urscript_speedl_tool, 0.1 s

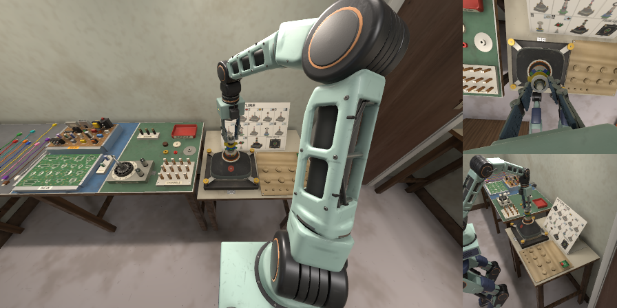R -2 478 523, 0 100 0, 94 0 34, 41. Base. Camera 752, 0 75 66, 100 0 0

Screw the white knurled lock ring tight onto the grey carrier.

speedl(in_tool([0.001, 0.000, 0.024, 0.00, 0.00, 0.00]), a=5)
rq_move(192)
set_base([0.000, 0.000, 0.00])
